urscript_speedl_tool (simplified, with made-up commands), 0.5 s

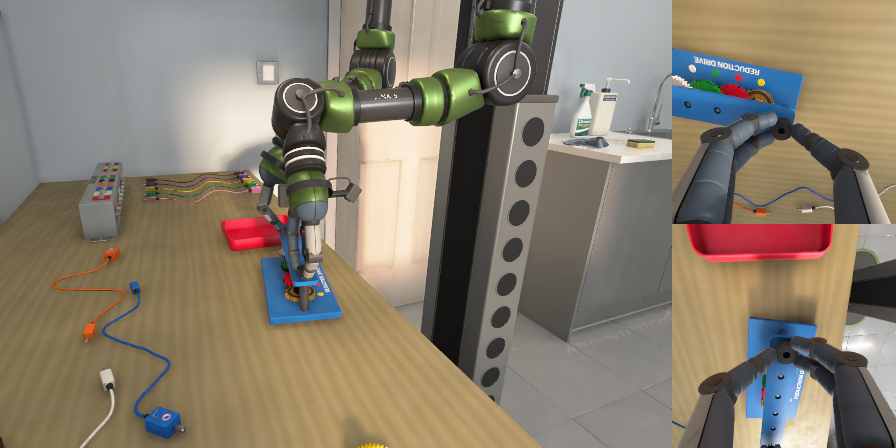R -90 282 795, 6 100 3, 90 -7 43, 15, tips 0 -16 144, 12 16 146, -12 17 146. L -41 282 600, -2 100 5, 31 6 -95, 15, tips 0 16 145, 12 -16 146, -12 -17 147. Base. Camera 374, 1 33 94, 100 -2 0

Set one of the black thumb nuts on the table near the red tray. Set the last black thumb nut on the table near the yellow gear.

right: speedl(in_tool([-0.003, 0.003, -0.007, 0.01, 0.03, -0.57]), a=5)
right: rq_move(254)
right: set_thumb([0.000, 0.000, 0.000])
right: set_index([0.000, 0.000, 0.000])
right: set_middle([0.000, 0.000, 0.000])
left: speedl(in_tool([0.001, -0.003, -0.007, 0.00, -0.02, -0.59]), a=5)
left: rq_move(255)
left: set_thumb([0.000, 0.006, 0.003])
left: set_index([0.000, -0.003, 0.001])
left: set_middle([0.000, -0.003, 0.002])
set_base([0.000, 0.000, 0.000])
